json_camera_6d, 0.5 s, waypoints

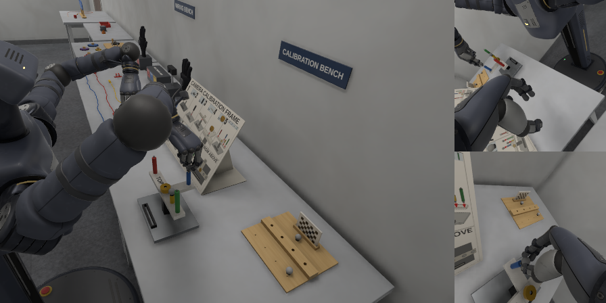R -111 39 837, -8 83 56, 85 34 -39, 9, tips 15 31 125, 24 54 127, 6 55 125, -10 43 56, -22 42 51. L -391 -168 1120, -7 83 55, -15 -56 82, 46, tips 15 -16 125, 24 -77 125, 6 -77 125, -10 -41 66, -21 -39 60. Base. Camera 683, 8 -83 -55
{"right": {"position": [-0.111, 0.039, 0.837], "rotation": [0.513, -0.445, 0.734, 0.855, 0.342, -0.390], "gripper": 0.009, "thumb": [0.015, 0.031, 0.125], "index": [0.024, 0.054, 0.127], "middle": [0.006, 0.055, 0.125], "ring": [-0.010, 0.043, 0.056], "little": [-0.022, 0.042, 0.051]}, "left": {"position": [-0.391, -0.168, 1.120], "rotation": [-0.986, 0.025, -0.166, -0.152, -0.557, 0.817], "gripper": 0.046, "thumb": [0.015, -0.016, 0.125], "index": [0.024, -0.077, 0.125], "middle": [0.006, -0.077, 0.125], "ring": [-0.010, -0.041, 0.066], "little": [-0.021, -0.039, 0.060]}, "base": [0.000, 0.000, 0.000]}

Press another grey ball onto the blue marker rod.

{"right": {"position": [-0.112, 0.046, 0.842], "rotation": [0.513, -0.445, 0.734, 0.855, 0.341, -0.391], "gripper": 0.000, "thumb": [0.019, 0.048, 0.119], "index": [0.021, 0.040, 0.121], "middle": [0.005, 0.050, 0.123], "ring": [-0.010, 0.043, 0.056], "little": [-0.021, 0.041, 0.051]}, "left": {"position": [-0.391, -0.168, 1.120], "rotation": [-0.986, 0.025, -0.166, -0.152, -0.557, 0.817], "gripper": 0.046, "thumb": [0.015, -0.016, 0.125], "index": [0.024, -0.077, 0.125], "middle": [0.006, -0.077, 0.125], "ring": [-0.010, -0.041, 0.066], "little": [-0.021, -0.039, 0.059]}, "base": [0.000, 0.000, 0.000]}
